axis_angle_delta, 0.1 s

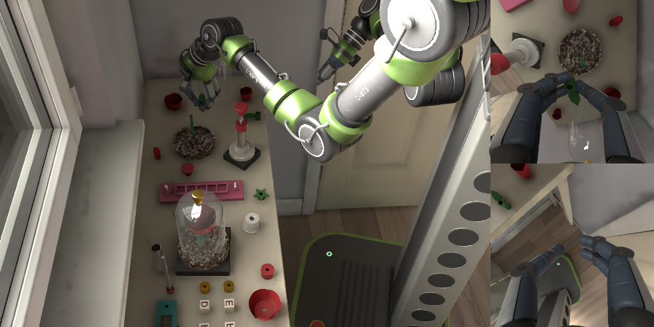R 260 -335 831, 42 -13 -90, -30 -95 0, 22, tips 0 -20 145, 12 19 147, -12 19 147. L 546 -95 883, 0 -1 -100, 99 -15 0, 5, tips 0 11 145, 12 -12 146, -12 -12 147. Base. Camera 181 893 1795, 16 -65 -74, -97 -24 -1

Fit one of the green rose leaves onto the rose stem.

right gripper: 2.3; thumb: 0.0 0.0 0.0; index: 0.0 0.0 0.0; middle: 0.0 0.0 0.0
left position: 0.9 0.8 0.0; rotation: 0.00 0.01 -1.00 5.0; gripper: 0.0; thumb: 0.0 -0.7 -0.3; index: 0.0 0.6 -0.2; middle: 0.0 0.7 -0.3
base: 0.0 0.0 0.0
